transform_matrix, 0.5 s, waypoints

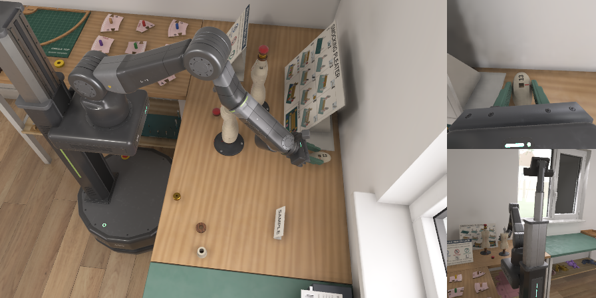R 818 -62 59, 84 14 -53, 16 -99 0, 42. Base. Camera 541 -737 1096, -5 54 -84, 99 11 1
matrix: 0.525 0.162 0.836 0.818 0.085 -0.987 0.138 -0.062 0.847 -0.001 -0.531 0.059; gripper: 0.042
base: 0.000 0.000 0.000

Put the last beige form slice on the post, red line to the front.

matrix: 0.427 0.682 0.594 0.725 0.394 -0.731 0.557 -0.067 0.814 -0.003 -0.581 0.116; gripper: 0.031
